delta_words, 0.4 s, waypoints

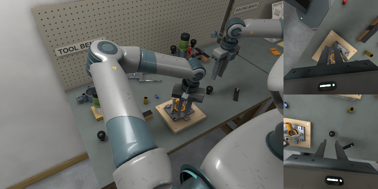R 393 612 740, 0 100 0, 87 0 49, 37. L 195 687 547, -1 100 -1, -96 -1 27, 22. Base. Camera 761, 0 71 70, 100 0 0

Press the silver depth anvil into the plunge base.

R right 0 L right 30 down 12 away 15 tipaway 0 close 22 B500500500
